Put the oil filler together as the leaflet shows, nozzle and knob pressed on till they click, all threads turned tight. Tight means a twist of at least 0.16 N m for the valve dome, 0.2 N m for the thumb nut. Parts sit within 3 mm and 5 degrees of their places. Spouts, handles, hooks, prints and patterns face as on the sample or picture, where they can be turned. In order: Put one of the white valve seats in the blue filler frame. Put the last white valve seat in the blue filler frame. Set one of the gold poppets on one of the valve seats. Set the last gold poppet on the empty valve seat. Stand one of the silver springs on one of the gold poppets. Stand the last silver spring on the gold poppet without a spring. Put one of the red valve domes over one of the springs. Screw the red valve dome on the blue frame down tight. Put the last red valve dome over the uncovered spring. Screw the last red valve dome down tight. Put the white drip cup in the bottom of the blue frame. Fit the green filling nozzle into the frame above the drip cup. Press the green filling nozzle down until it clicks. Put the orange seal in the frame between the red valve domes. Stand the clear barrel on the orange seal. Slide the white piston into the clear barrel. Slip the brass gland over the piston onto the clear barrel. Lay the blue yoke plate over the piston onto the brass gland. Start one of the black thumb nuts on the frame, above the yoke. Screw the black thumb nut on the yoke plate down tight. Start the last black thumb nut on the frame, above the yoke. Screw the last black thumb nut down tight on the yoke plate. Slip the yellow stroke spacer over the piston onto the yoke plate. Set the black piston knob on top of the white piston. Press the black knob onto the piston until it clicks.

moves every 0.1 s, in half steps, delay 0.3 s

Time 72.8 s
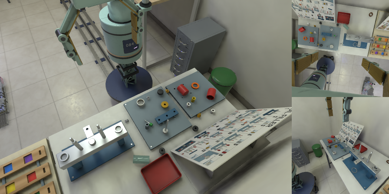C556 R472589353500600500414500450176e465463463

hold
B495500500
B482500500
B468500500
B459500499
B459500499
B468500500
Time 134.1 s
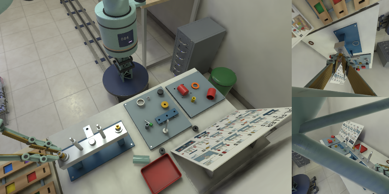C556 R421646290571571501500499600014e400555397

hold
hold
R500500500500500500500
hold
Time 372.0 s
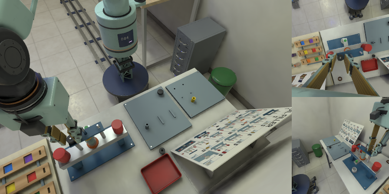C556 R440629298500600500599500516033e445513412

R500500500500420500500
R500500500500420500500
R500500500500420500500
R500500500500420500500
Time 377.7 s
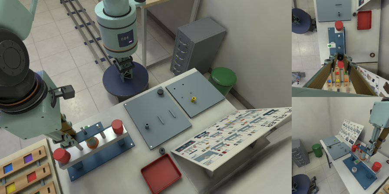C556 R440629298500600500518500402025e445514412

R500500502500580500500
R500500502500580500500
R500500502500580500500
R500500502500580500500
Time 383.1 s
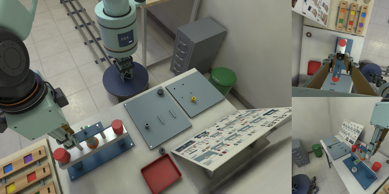C556 R440629298500600500439500579033e445513412

R500500500500420500500
R500500500500420500500
R500500500500420500500
R500500500500420500500
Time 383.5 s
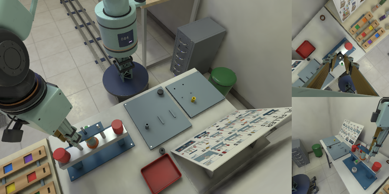C556 R440629298500600500404500529033e445513412

R500500500500420500500
R500500500500420500500
R500500500500420500500
R500500500500420500500
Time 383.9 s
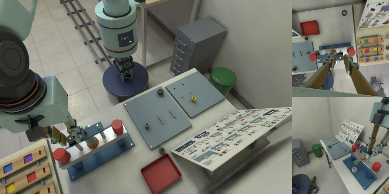C556 R440629298500600500408500460033e445514412

R500500500498420500500
R500500500498420500500
R500500500500420500500
R500500500500420500500
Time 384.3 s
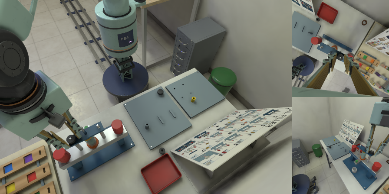C556 R440629298500600500449500414033e445513412

R500500500500420500500
R500498502500420500500
R500502500500420500500
R500502500500420500500
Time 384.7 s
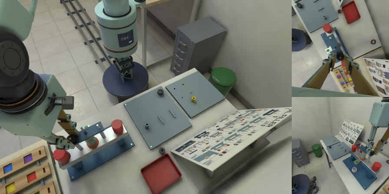C556 R440629298500600500508500400033e445513412

R500500500500420500500
R500500500500420500500
R500500500498420500500
R500500500498420500500
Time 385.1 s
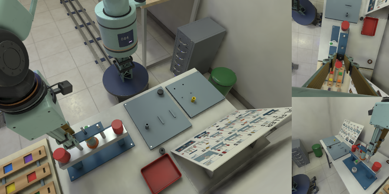C556 R440629298500600500565500424033e445514412

R500498500500438500500
R500500498500472500500
R500500500500494500500
hold
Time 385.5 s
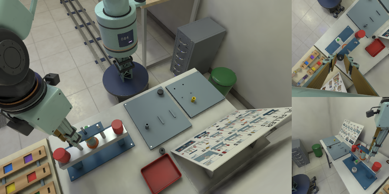C556 R440629298500600500595499467033e445513412

R500500500
R500502500500502500485
R500500500
R500500500500500500500
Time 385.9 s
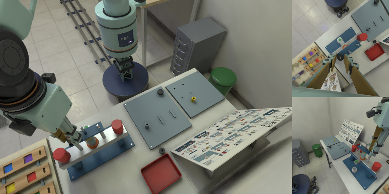C556 R440629298500600500597500474033e445513412

hold
hold
hold
hold
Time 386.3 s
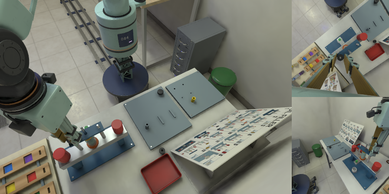C556 R440629298500600500596500474031e445513412

hold
R500500500500518500490
R500500500500552500500
R500500500500574500500
R500500500500580500500
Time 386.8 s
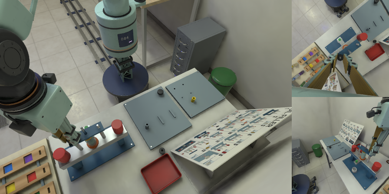C556 R440629298500600500596500472025e445513412

R500500500500580500500
R500500500500580500500
R500500500500580500500
R500500500500580500500
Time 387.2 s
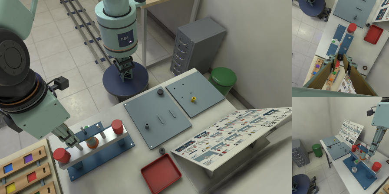C556 R440629298500600500566500425025e445513412

R500500500500580500500
R498500500500580500500
R498500500500580498500
R500500502500582498500
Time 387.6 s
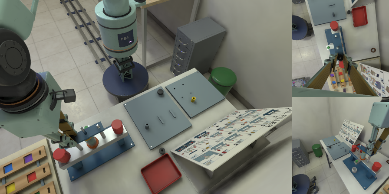C556 R440630298500600500503500400025e445513412

R500500502500582500500
R500500502502580500500
R500500502502580500500
R500500502502580500500
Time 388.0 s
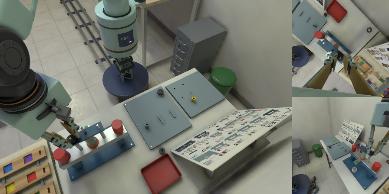C556 R440630298500600499450500413025e445513412

R500500502502580500500
R500500502502580498500
R500500502500580498500
R500500502500580500500
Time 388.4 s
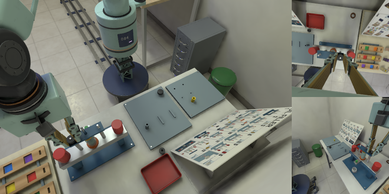C556 R440630298500600499406500466025e445513412

R500500502502580498500
R500500502502580498500
R500500502500582500500
R500500502500582500500
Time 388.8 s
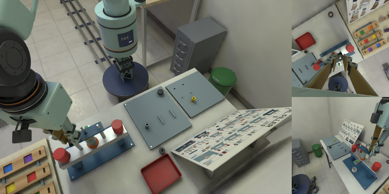C556 R440630298500600499402500519025e445513412

R500500502500580498500
R500500502500580498500
R502500502500580498500
R502500502500580498500
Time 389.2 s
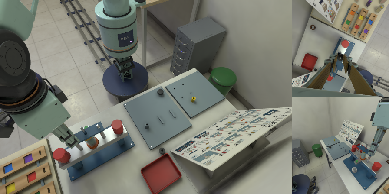C556 R440630298500600499438500578025e445513412

R502500502500580498500
R500500500500580498500
R500500500500582498500
R500500500500580498500
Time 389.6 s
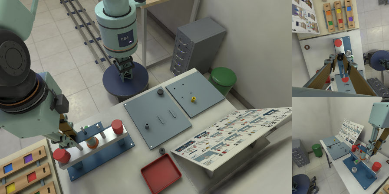C556 R440630298500600500487500599025e445513412

R502500500500580498500
R502500500500580500500
R500500500500580500500
R500500500500580498500
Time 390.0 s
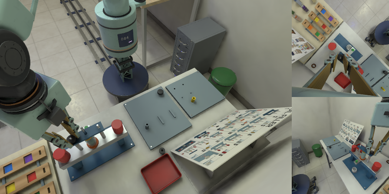C556 R440630298500600500555500584025e445513412

R500500500500580498500
R500500500500576498500
R500500500500546498500
R500500500500516498500
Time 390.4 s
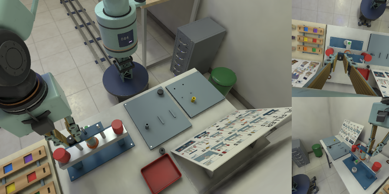C556 R440630298500600500590500543025e445513412

hold
hold
R500500500500500498510
R500500500500500498508
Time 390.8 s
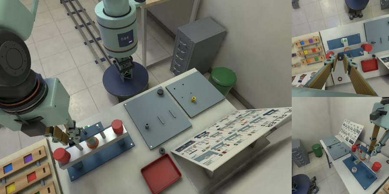C556 R440630298500600500599500516025e445513412

hold
hold
R500500500500494500500
R500500500500466500500
R500500500500436500500
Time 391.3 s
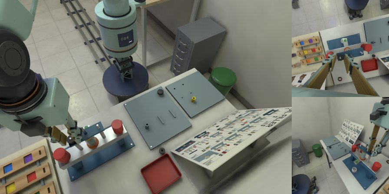C556 R440630298500600500599500516033e445513412

R500500500500422500500
R500500500500420500500
R500500500500420500500
R500500500500420500500
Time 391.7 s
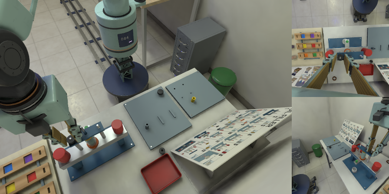C556 R440630298500600500592500540033e445513412

R500500500500420500500
R500500500500422500500
R500500500500422500500
R500500500500420500500
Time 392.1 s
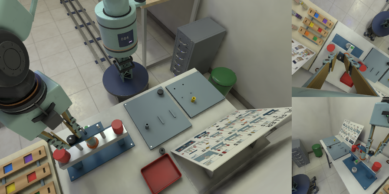C556 R440630298500600500544500590033e445514412

R500500500498420500500
R500502500498422500500
R500500500500422500500
R500500500500420500500
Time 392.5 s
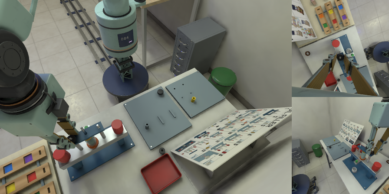C556 R440630298500600500484500599033e445513412

R500500500500422500500
R500498500500422500500
R500500500500420500500
R500500500500420500500
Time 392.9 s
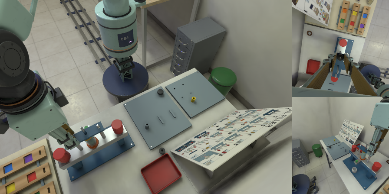C556 R440630298501600500430501571033e445513412

R500500500500422502500
R500502500500422502500
R500500500500422500500
R500500500500422500500
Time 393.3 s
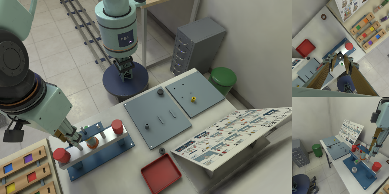C556 R440630298501600500403501525033e445514412

R500500500500422500500
R502500500500420500500
R500500500500422500500
R500500500500420500500
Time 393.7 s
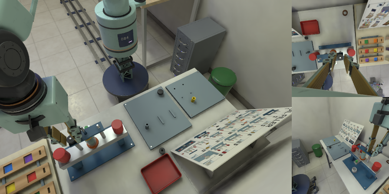C556 R440630298500600500409500458033e445514412

R500500500500420500500
R500500500500422500500
R500500500500422500500
R500500500500428500500
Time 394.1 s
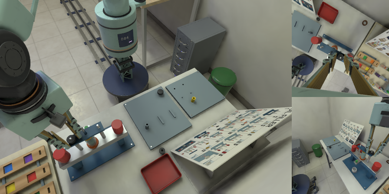C556 R440630298500600500450500413033e445514412

R500500500500456500500
R500500500500486500500
hold
hold
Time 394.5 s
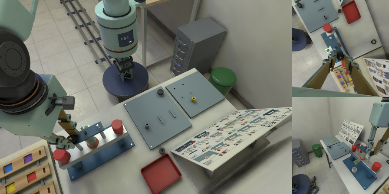C556 R440630298500600500503500400033e445514412

R500500500500500500485
hold
hold
hold
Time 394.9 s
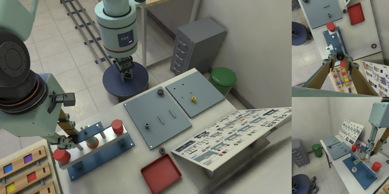C556 R440630298500600500506500400032e445514412

hold
hold
R500500500500518500490
R500500502500550500500
R500500502500572500500
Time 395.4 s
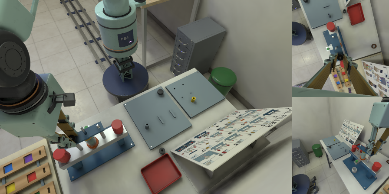C556 R440630298500600500506500400025e445514412

R500500502500578500500
R500500500500580500500
R500500500500580500500
R500500500500580500500
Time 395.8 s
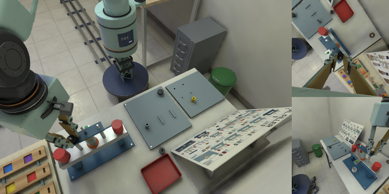C556 R440630298500600500459500409025e445514412

R500500502500578500500
R500500502500578500500
R500500500500578500500
R500500500500578500500
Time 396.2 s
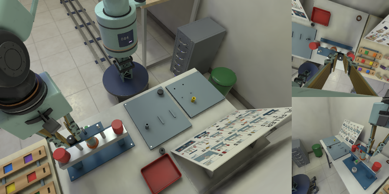C556 R440630298500600500418500443025e445514412

R500500500500578500500
R500500500500578500500
R500500500500580500500
R500500500500580500500
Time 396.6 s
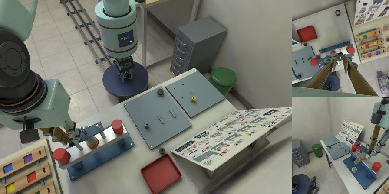C556 R440630298500600500400500507025e445513412

R500500500500578500500
R500500500500578500500
R500500500500578500500
R500500500500578500500
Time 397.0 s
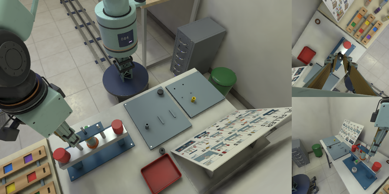C556 R440630298500600500422500563025e445513412

R500500500500578498500
R500500500500578498500
R500500500500580500500
R500500500500580500500
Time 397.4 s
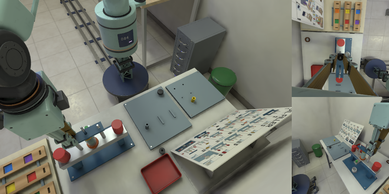C556 R440630298500600500465500594025e445513412

R500500502500578500500
R500500500500578500500
R500500500500580500500
R500500500500582500500
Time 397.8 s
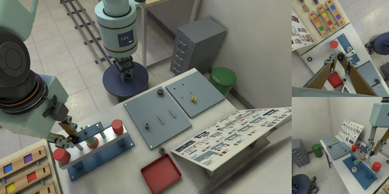C556 R440630298500600500532500595025e445513412

R500500500500480500500
hold
hold
hold
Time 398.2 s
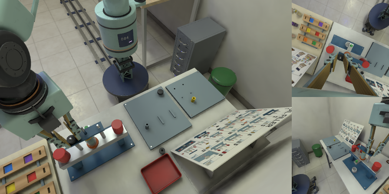C556 R440630298500600500570500571026e445514412

hold
R500498500500522500500
R500498500500546500500
R500498500500558500500
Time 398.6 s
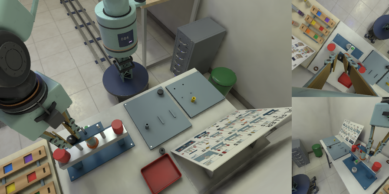C556 R440630298500600500551500586025e445514412

R500498500500554500500
R500498500500534500500
hold
hold
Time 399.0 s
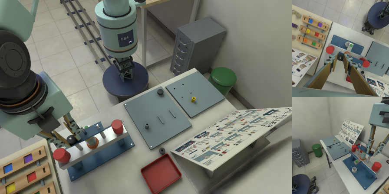C556 R440630298500600500578500562026e445514412

hold
hold
hold
R500496500
hold
hold
R500496500500500500510
R500496500500500500508
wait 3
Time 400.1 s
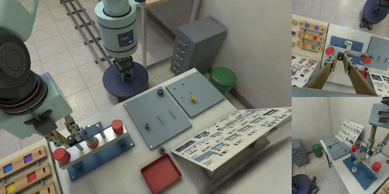C556 R440630298500600500581500558025e445514412

hold
hold
hold
hold
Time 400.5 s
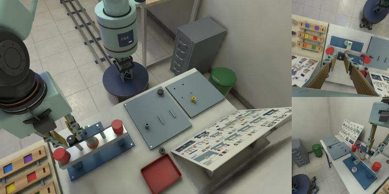C556 R440630298500600500581500558033e445514412

hold
R500502500
hold
R500502500
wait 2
R500500500500500500485
hold
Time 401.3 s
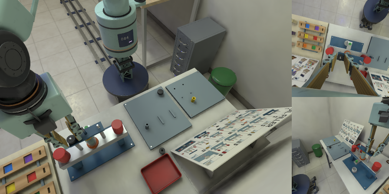C556 R440630298500600500581500558033e445514412

hold
hold
hold
hold
R500500500500514500490
